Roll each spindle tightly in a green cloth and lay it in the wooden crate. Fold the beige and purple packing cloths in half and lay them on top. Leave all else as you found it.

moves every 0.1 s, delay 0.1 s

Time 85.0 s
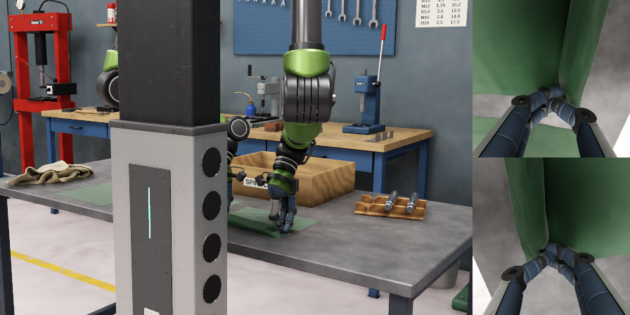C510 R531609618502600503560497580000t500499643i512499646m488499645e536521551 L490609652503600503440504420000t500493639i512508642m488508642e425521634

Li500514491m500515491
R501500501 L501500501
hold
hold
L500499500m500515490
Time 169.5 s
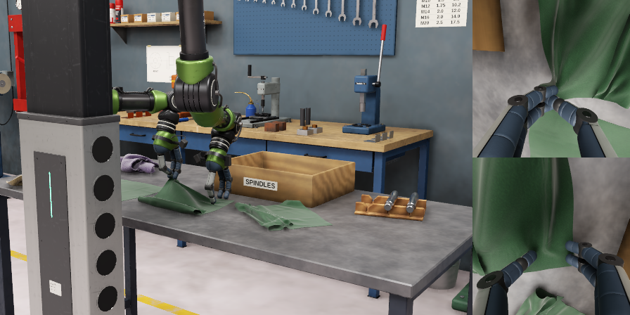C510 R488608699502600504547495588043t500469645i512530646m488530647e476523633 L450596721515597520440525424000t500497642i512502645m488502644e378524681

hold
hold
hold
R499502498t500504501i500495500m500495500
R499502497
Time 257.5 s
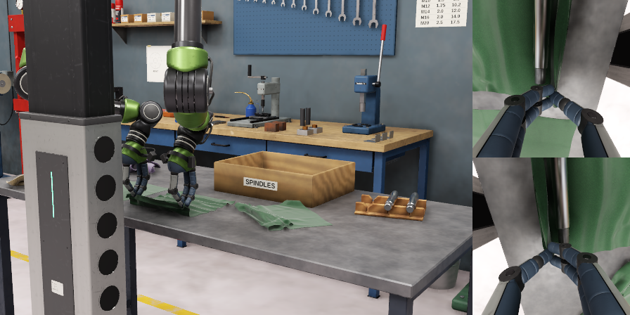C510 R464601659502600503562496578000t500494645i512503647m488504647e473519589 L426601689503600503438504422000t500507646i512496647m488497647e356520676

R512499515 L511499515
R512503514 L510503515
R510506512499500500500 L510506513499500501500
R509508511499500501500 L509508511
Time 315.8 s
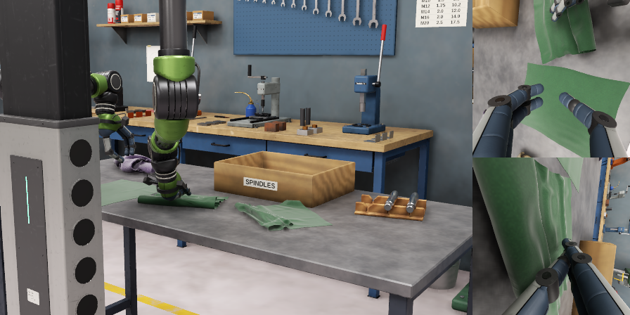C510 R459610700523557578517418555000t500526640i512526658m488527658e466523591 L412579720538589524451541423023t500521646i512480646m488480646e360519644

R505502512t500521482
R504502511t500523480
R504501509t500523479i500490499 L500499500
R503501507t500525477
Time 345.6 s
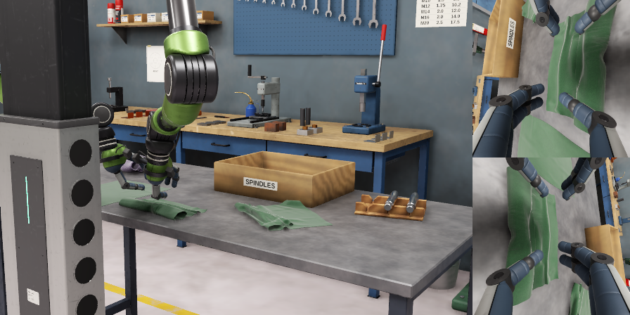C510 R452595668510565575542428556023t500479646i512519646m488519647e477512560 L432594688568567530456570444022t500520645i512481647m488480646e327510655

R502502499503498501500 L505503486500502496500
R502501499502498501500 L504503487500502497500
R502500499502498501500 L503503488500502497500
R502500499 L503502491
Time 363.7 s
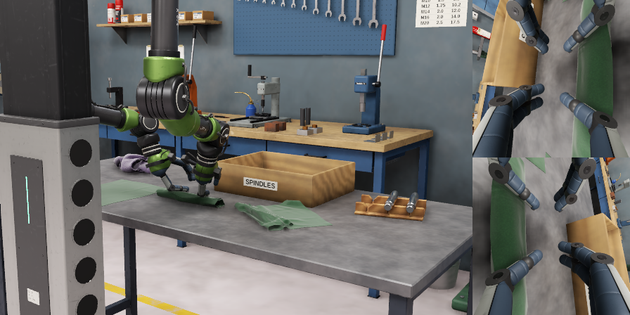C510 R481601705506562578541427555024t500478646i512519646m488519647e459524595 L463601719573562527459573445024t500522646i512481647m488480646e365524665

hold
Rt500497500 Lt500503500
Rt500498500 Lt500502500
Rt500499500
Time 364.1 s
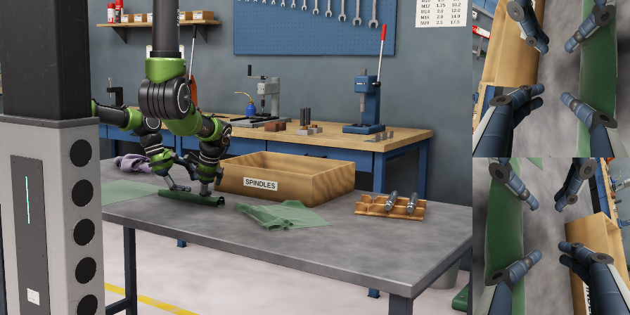C510 R482601707506563578541428555025t500477646i512519646m488519647e460524597 L464601720573563527458572445025t500523646i512481647m488480646e367524666

Rt500499500 Lt500502500
R500500499 L499501500t500501500
R499496499t500499500 L499497499
R498492497t500500499 L498493498t500501500
R496488495t500501500 L496489495
R493488491t500502500 L493489491t500499499
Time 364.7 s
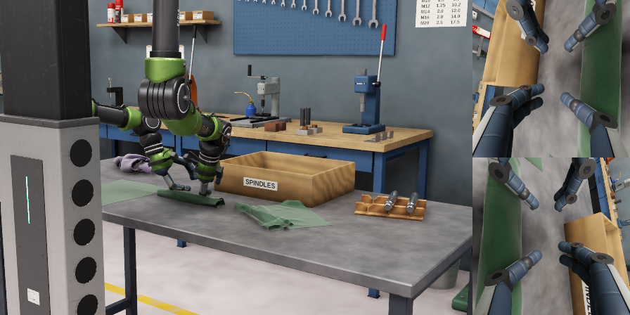C510 R482600706506562578541427555025t500477646i512519646m488519647e459524596 L464600720573562527458573445025t500523646i512481647m488480646e366524665

R489493486t500502500 L489493485t500498499
R486497482 L487496482
R486499481 L486499481t500498500
R488502483 L488502484
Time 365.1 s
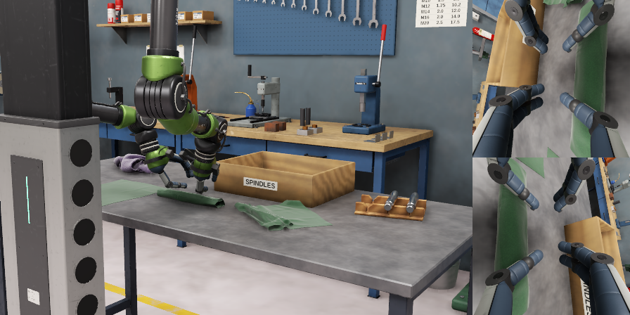C510 R479598702506562578541427555023t500479646i512519646m488519647e458523591 L461598716573562528459573446024t500522645i512481647m488480646e362523662

R491505488 L491505488
R494508492 L494507492
R497509496 L497509496
R499508499 L499508499
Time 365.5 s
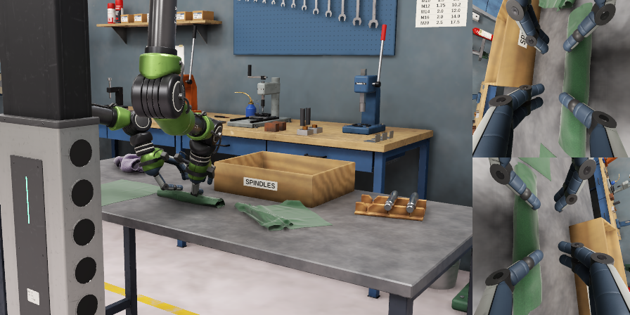C510 R476599698506562578541427555023t500479646i512519646m488519647e457522587 L458599712574562528459573446022t500520645i512481647m488480646e358522660

R502505503 L502505503
R505503506 L505504507
R509502511t500497501 L508503511t500504501
R511502515 L511503515t500505501
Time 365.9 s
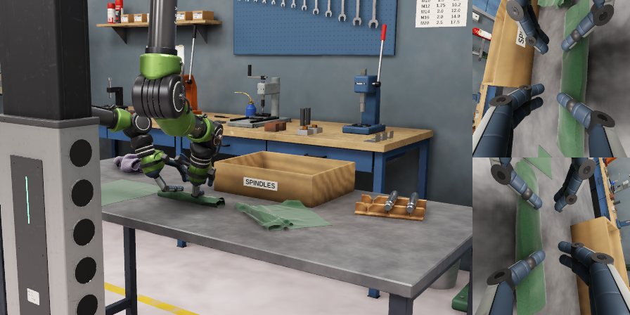C510 R477601699506562578541427554020t500482645i512519646m488519647e457523588 L459601713574562527459573446019t500517644i512481647m488480646e359523661

R512503517t500496501 L513503517t500506502
R513503517t500495501 L513503517t500507502
R513503517t500495502 L513504517t500508502
R513503517t500494502 L512504517t500509502
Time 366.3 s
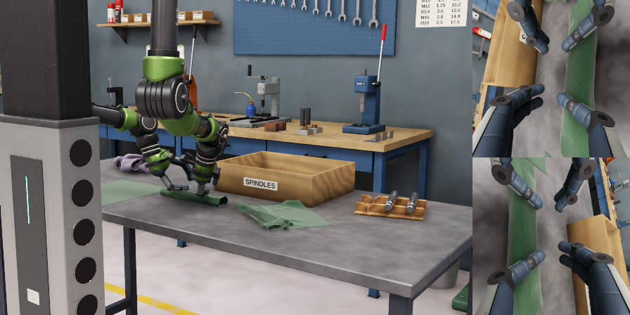C510 R481601704506562578541427555020t500482644i512519646m488519647e459524593 L463601718574562527459573446019t500517644i512481647m488480646e364524664

R512503516t500493502 L512504517
R512503517 L512504517t500509502
R512503516 L512503517t500509502
R511503515t500494501 L511503515t500508502
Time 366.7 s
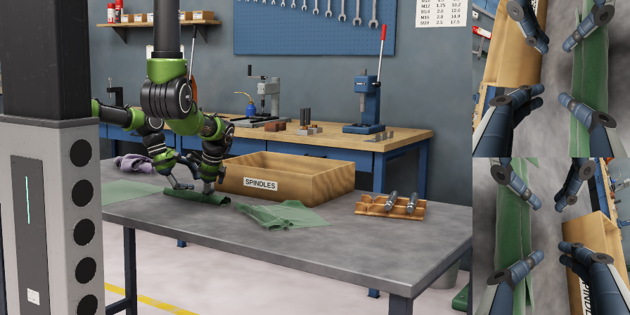C510 R485601710506562578541427555022t500480646i512519646m488519647e460524599 L467601724573562527459573445022t500520645i512481647m488480646e369524667

R509502512 L508503512
R506502509 L505503508
hold
Rt500498500
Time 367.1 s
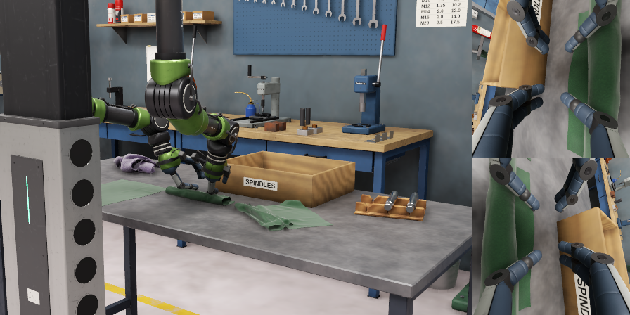C510 R488601714506563578541428555025t500477646i512519646m488519647e462525604 L470601728573562527459573445025t500524646i512481647m488480646e373525671

Rt500499500 Lt500502501
Rt500499500
Rt500501500 Lt500501500
Lt500501500
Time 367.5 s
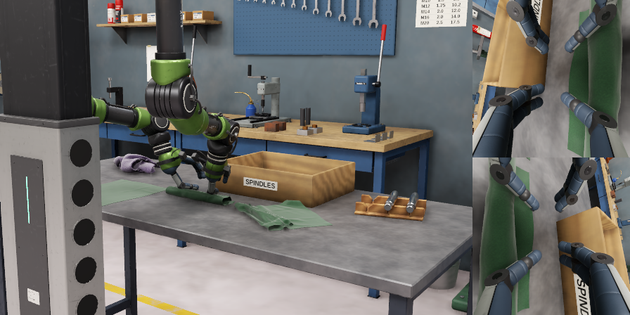C510 R488601714506563578541428555025t500477646i512519646m488519647e462525605 L470601728573562527458573445025t500524647i512481647m488480646e374525671

Rt500501500 Lt500500499
hold
Rt500501500 L499502499
Lt500501500
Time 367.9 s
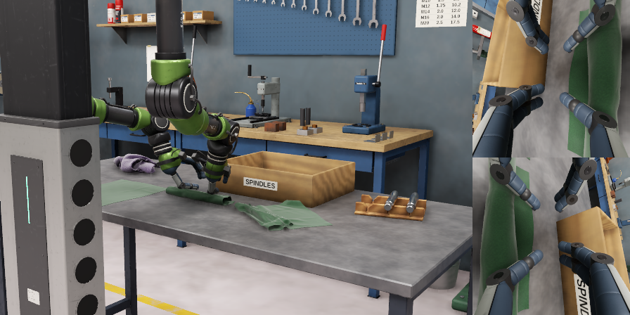C510 R488602714506563578541428555023t500479646i512519646m488519647e462525605 L470602728573562527459573445023t500521646i512481647m488480646e374525671

R500499499 L499500499
R500495499 L499496499
R498491497t500499499 L497492497
R496488495 L495488494t500501500
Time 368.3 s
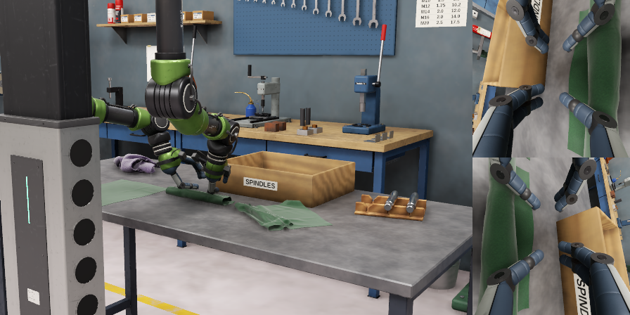C510 R488601714506562578541427555022t500480646i512519646m488519647e462525605 L470601728573562527458573445023t500522646i512481647m488480646e373525671

R492488490 L492488489t500499500
R488492485 L489492485
R486496481 L487496481
R484500479t500500501 L485500480
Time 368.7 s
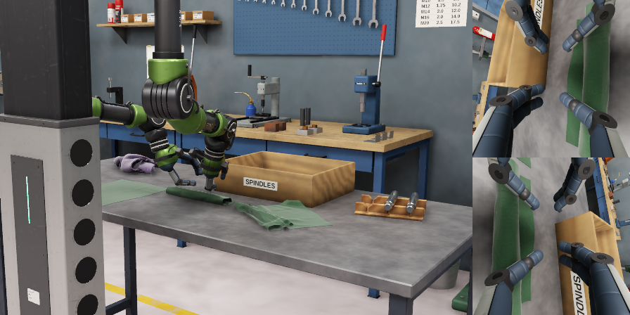C510 R486598711506562578541427555023t500479645i512519646m488519647e461524601 L468598725574562527459573446023t500521646i512481647m488480646e370524668

R486502481 L486502482
R489505485 L489505486
R493507491 L493507491
R496509495 L496508495
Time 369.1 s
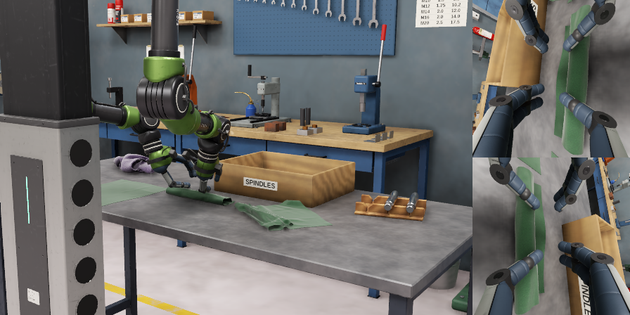C510 R481599705506562578541427555023t500479646i512519646m488519647e459524594 L463599719574562528459573446023t500521646i512481647m488480646e365524664

R499508499 L499508499
R502505503 L502505502
R505504507 L505504506
R508503511t500496501 L508503511t500504501
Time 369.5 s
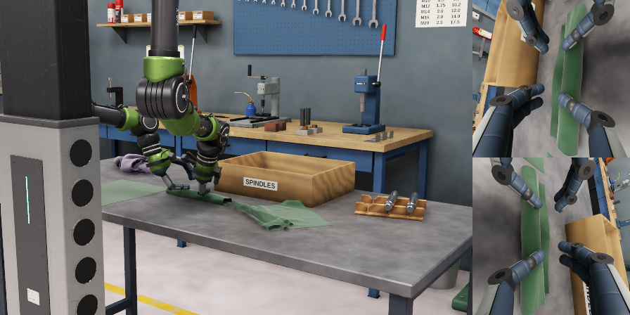C510 R481600705506562578541427554019t500483645i512519646m488519647e459524594 L463601719574562528459573446019t500517644i512481647m488480646e364524664

R511503514t500495501 L510503514t500505501
R512503516t500494501 L512504516t500507502
R513503517t500493502 L512504517
R512503516t500493502 L512503517t500508503
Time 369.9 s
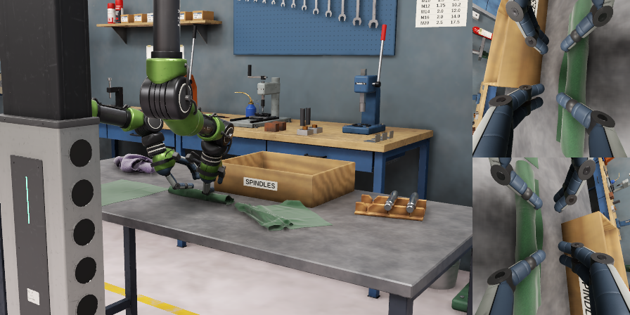C510 R485601709506562578541427554019t500483644i512519646m488519647e460524599 L467601723574562527459573446018t500516644i512481647m488480646e368524667

R512503516t500492502 L512503517t500509503
R512503516t500492502 L512504517t500510503
R513504517t500492502 L512504517t500510502
R514504517t500491502 L512504517t500510502
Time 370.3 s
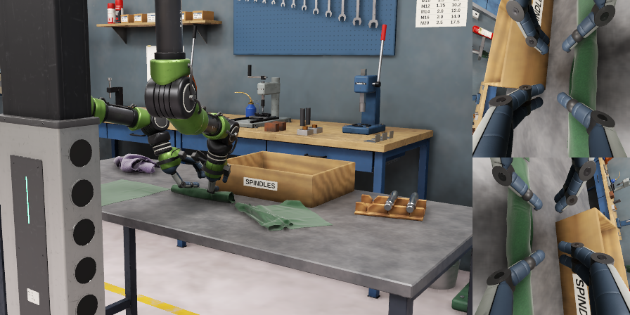C510 R488601714506562578541427555020t500482645i512519646m488519647e462524605 L471601728574562527459573446020t500518645i512481647m488480646e374524671

R513505516 L511505516t500510502
R510504512t500491502 L508504513t500510502
R506504508 L505505509
L502504504
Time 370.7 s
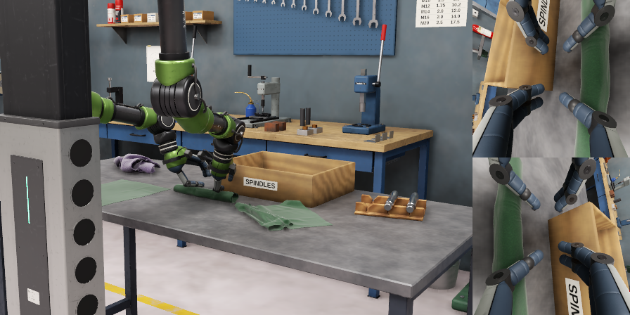C510 R492601720506562578541428555023t500479646i512519646m488519647e465524611 L474601734573562527459573445023t500521646i512481647m488480646e378524675

hold
hold
Rt500495501 Lt500506501
Rt500496501
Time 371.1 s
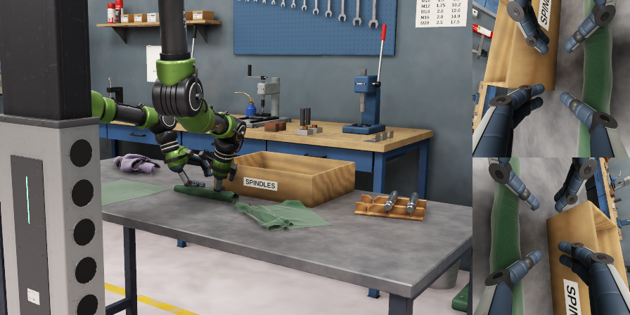C510 R493601721506563578541428555024t500477646i512519646m488519647e466524612 L475601734573562527458573445024t500522646i512481647m488480646e380524676

Lt500505501
R499502499t500497501 L499503499
R498496498 L498497498t500504501
R498491497t500497500 L497492497
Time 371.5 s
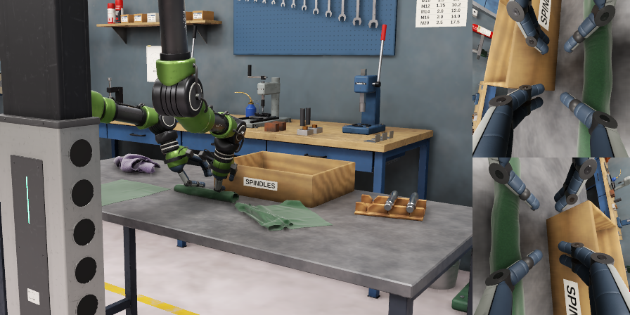C510 R493601721506563578541428555024t500478646i512519646m488519647e466524612 L475601734573563527458572445024t500522646i512481647m488480646e380524676

R498491497t500498500 L497492497
Rt500502499 Lt500501500
Rt500504499 Lt500496499
R499498499 Lt500495499
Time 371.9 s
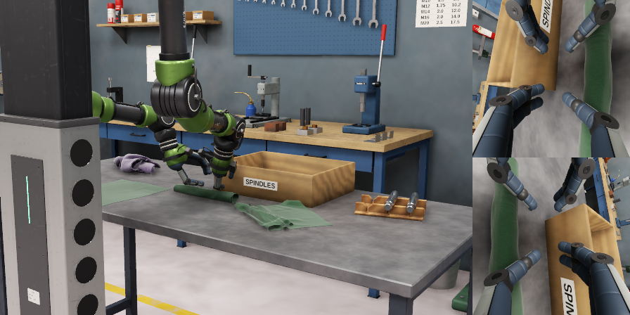C510 R493599720506562578541427555026t500476646i512519646m488519647e465524610 L474599734573562527459573446028t500526647i512481647m488480646e378524675

hold
Rt500500499i500502500m500501500 Lt500499499i500498500m500499500
R499499498499500501500t500491500i500510500m500510500 L499499499499500501500t500508499i500490500m500491500
R497498496498500502500t500491500 L497497497497500502500t500509500
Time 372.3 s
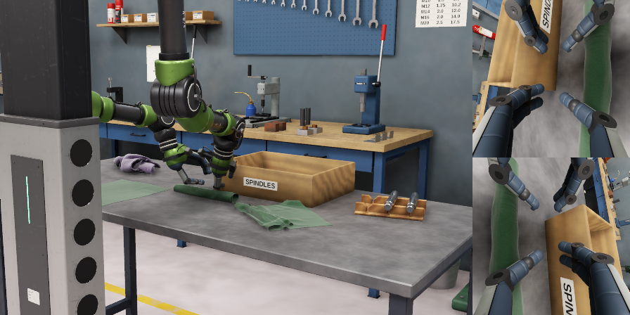C510 R492599720506562578541427555024t500478645i512520646m488520647e465524610 L474599734574562527459573446024t500522646i512480647m488480646e378524675

R495496493495500504500 L495495494494500504500t500507500
R493494489492500506500m500503500 L492493490492500506500
R492494488489500508500 L491494488490500508500
R491495487487500509500 L490496488488500509500m500499500
